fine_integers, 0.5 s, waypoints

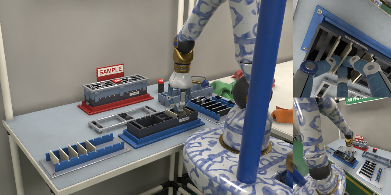R 358 8 70, 2 0 -100, 1 100 0, 3, tips 0 -11 147, 7 5 147, -7 5 147. Base. Camera -478 807 563, 74 -57 -37, -60 -80 2
35840,825,6955,102,31257,72,305,0,-1137,14747,684,491,14719,-727,492,14696,0,0,0

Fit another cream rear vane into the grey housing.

35839,822,6959,103,31257,71,1341,0,-1682,14763,1274,864,14722,-1321,766,14703,9,10,3
